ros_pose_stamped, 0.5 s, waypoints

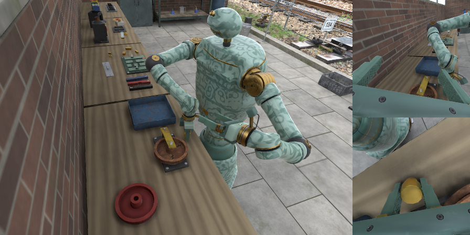R 321 66 22, -1 0 -100, 49 87 -1, 35. L 418 323 363, 24 -97 -7, -90 -20 -40, 110. Base. Camera 855 755 842, -43 -65 -63, -85 53 4
right_pose: {position: {x: 0.3210, y: 0.0662, z: 0.0216}, orientation: {x: -0.255, y: -0.967, z: 0.001, w: 0.005}}
right_gripper: {position: 0.0349}
left_pose: {position: {x: 0.4181, y: 0.3231, z: 0.3629}, orientation: {x: 0.474, y: -0.557, z: 0.612, w: 0.301}}
left_gripper: {position: 0.1100}
base: {forward: 0.0000, left: 0.0000, turn_left: 0.000}

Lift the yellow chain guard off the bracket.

right_pose: {position: {x: 0.3212, y: 0.0656, z: 0.0222}, orientation: {x: -0.255, y: -0.967, z: 0.002, w: 0.005}}
right_gripper: {position: 0.0599}
left_pose: {position: {x: 0.4186, y: 0.3233, z: 0.3626}, orientation: {x: 0.474, y: -0.557, z: 0.612, w: 0.301}}
base: {forward: 0.0001, left: -0.0001, turn_left: 0.000}
